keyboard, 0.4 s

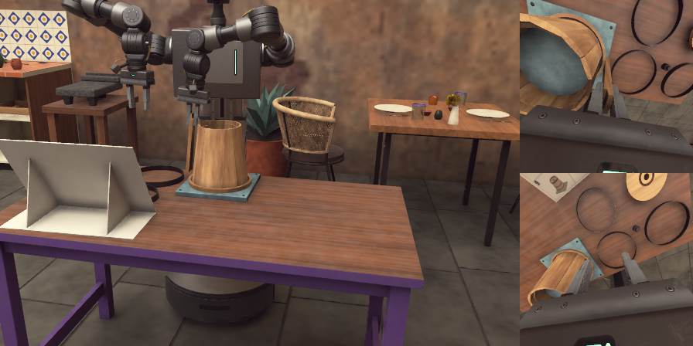R -411 331 1656, 0 100 0, -90 0 44, 54. L -237 399 1712, -10 99 1, -98 -10 19, 13. Base. Camera 1380, 1 33 95, 100 -2 0

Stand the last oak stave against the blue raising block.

L> d4 f4 s1 x13
